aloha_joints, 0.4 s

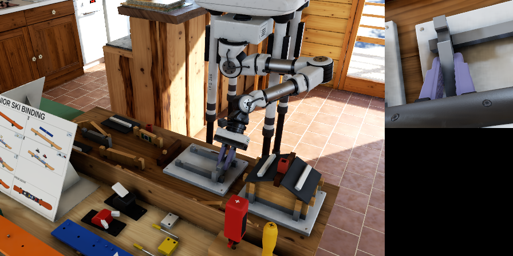R joints -93 97 95 130 114 51 -45, 701 166 36, 63 -4 -78, -6 -100 0, 15. Torso joints 575. Base. Camera 1568 524 750, -75 -41 -52, -48 88 0
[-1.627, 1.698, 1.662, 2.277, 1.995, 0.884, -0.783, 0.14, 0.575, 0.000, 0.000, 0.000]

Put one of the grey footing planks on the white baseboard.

[-1.624, 1.687, 1.675, 2.276, 2.014, 0.881, -0.788, 0.00, 0.575, 0.000, 0.000, 0.000]
